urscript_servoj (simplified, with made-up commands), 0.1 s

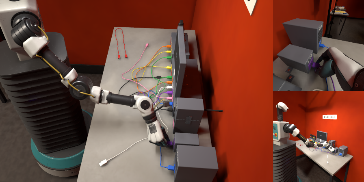R joints 33 30 44 -20 -57 120, 525 -656 39, 52 -21 -83, -37 -93 0, 6, tips 14 31 124, 16 59 125, 7 45 62, -10 43 56, -22 42 51. Torso joints 366. Base. Camera 188 -1215 1089, 21 65 -73, 95 -31 0
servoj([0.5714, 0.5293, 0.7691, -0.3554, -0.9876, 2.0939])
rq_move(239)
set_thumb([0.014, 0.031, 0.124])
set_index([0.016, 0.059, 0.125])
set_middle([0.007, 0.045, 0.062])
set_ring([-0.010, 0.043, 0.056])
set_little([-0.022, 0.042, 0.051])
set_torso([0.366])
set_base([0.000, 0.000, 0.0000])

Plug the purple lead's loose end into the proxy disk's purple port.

servoj([0.5879, 0.5212, 0.7450, -0.3724, -0.9788, 2.1184])
rq_move(255)
set_thumb([0.020, 0.057, 0.114])
set_index([0.021, 0.033, 0.114])
set_middle([0.007, 0.046, 0.062])
set_little([-0.021, 0.041, 0.052])
